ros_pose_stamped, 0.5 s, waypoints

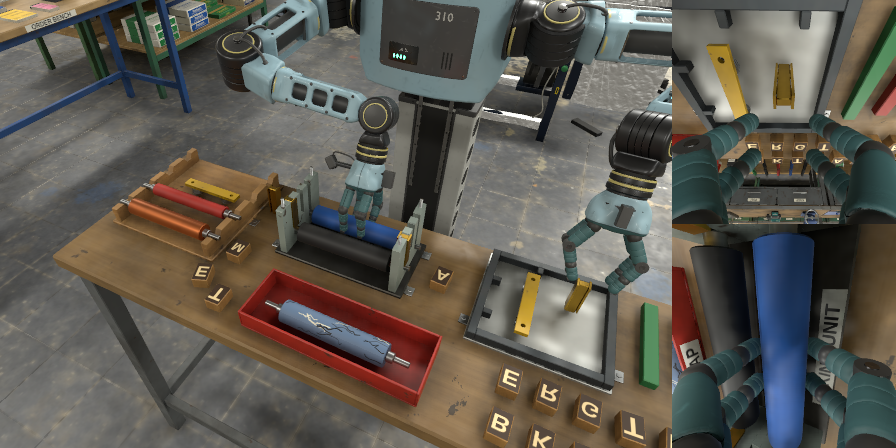R 422 1 863, 41 2 -91, -91 -2 -41, 34, tips 19 -25 131, 19 26 131, -19 26 131, -19 -25 131. L 430 412 935, 44 1 -90, -2 100 0, 43, tips 18 30 131, 19 -30 132, -19 -30 131, -19 29 131. Base. Camera 1025 273 1469, -65 -35 -67, -46 89 -1
right_pose: {position: {x: 0.4218, y: 0.0006, z: 0.8627}, orientation: {x: -0.698, y: 0.685, z: -0.142, w: 0.152}}
right_gripper: {position: 0.0340}
right_thumb: {thumb_x: 0.0188, thumb_y: -0.0246, thumb_z: 0.1307}
right_index: {index_x: 0.0186, index_y: 0.0256, index_z: 0.1312}
right_middle: {middle_x: -0.0186, middle_y: 0.0256, middle_z: 0.1312}
right_ring: {ring_x: -0.0186, ring_y: -0.0246, ring_z: 0.1310}
left_pose: {position: {x: 0.4299, y: 0.4121, z: 0.9347}, orientation: {x: -0.009, y: 0.975, z: 0.002, w: 0.223}}
left_gripper: {position: 0.0433}
left_thumb: {thumb_x: 0.0185, thumb_y: 0.0297, thumb_z: 0.1313}
left_index: {index_x: 0.0186, index_y: -0.0299, index_z: 0.1315}
left_middle: {middle_x: -0.0186, middle_y: -0.0297, middle_z: 0.1313}
left_ring: {ring_x: -0.0186, ring_y: 0.0294, ring_z: 0.1311}
base: {forward: 0.0000, left: 0.0000, turn_left: 0.000}

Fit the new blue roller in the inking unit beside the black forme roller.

right_pose: {position: {x: 0.4216, y: 0.0005, z: 0.8628}, orientation: {x: -0.698, y: 0.685, z: -0.142, w: 0.153}}
right_gripper: {position: 0.0526}
right_thumb: {thumb_x: 0.0189, thumb_y: -0.0344, thumb_z: 0.1308}
right_index: {index_x: 0.0186, index_y: 0.0353, index_z: 0.1313}
right_middle: {middle_x: -0.0186, middle_y: 0.0344, middle_z: 0.1314}
right_ring: {ring_x: -0.0186, ring_y: -0.0344, ring_z: 0.1311}
left_gripper: {position: 0.0431}
left_index: {index_x: 0.0186, index_y: -0.0301, index_z: 0.1316}
left_middle: {middle_x: -0.0186, middle_y: -0.0298, middle_z: 0.1313}
left_ring: {ring_x: -0.0186, ring_y: 0.0296, ring_z: 0.1311}
base: {forward: 0.0001, left: 0.0000, turn_left: 0.000}
